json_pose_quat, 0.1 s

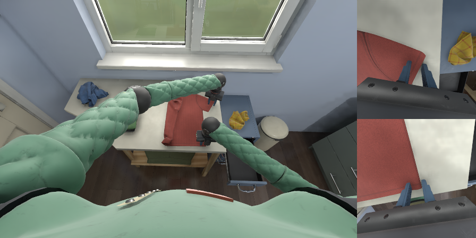R 494 -155 794, 1 1 -100, -4 -100 -1, 27. L 793 -234 794, 0 0 -100, -37 -93 0, 27. Base. Head 0 57. Camera 132 -5 1638, 53 0 -85, 0 -100 0
{"right": {"position": [0.494, -0.155, 0.794], "rotation": [0.004, -1.000, 0.019, -0.003], "gripper": 0.027}, "left": {"position": [0.793, -0.234, 0.794], "rotation": [0.001, -0.982, 0.190, -0.001], "gripper": 0.027}, "base": [0.000, 0.000, 0.000], "head": [-0.002, 1.001]}

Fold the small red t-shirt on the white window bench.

{"right": {"position": [0.494, -0.153, 0.792], "rotation": [-0.001, -1.000, 0.019, -0.003], "gripper": 0.021}, "left": {"position": [0.794, -0.231, 0.791], "rotation": [0.000, -0.982, 0.190, -0.001], "gripper": 0.020}, "head": [0.000, 1.000]}
